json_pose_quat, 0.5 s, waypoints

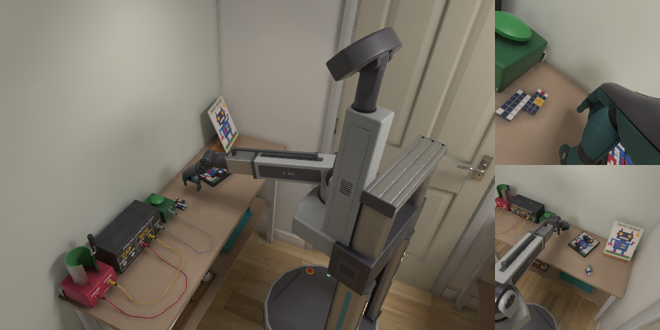R 682 262 56, 0 -1 -100, 98 20 0, 36, tips 15 9 122, 15 85 122, 6 36 87, -9 31 78, -18 32 70. Base. Camera -411 1045 1227, 53 -58 -62, -73 -68 1
{"arm": {"position": [0.682, 0.262, 0.056], "rotation": [0.004, 0.632, 0.775, -0.005], "gripper": 0.036, "thumb": [0.015, 0.009, 0.122], "index": [0.015, 0.085, 0.122], "middle": [0.006, 0.036, 0.087], "ring": [-0.009, 0.031, 0.078], "little": [-0.018, 0.032, 0.070]}, "base": [0.000, 0.000, 0.000]}

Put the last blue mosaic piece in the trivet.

{"arm": {"position": [0.655, 0.350, 0.043], "rotation": [-0.001, 0.597, 0.802, -0.002], "index": [0.015, 0.086, 0.122], "middle": [0.006, 0.036, 0.086], "ring": [-0.009, 0.031, 0.077], "little": [-0.018, 0.033, 0.071]}, "base": [0.001, -0.001, 0.000]}
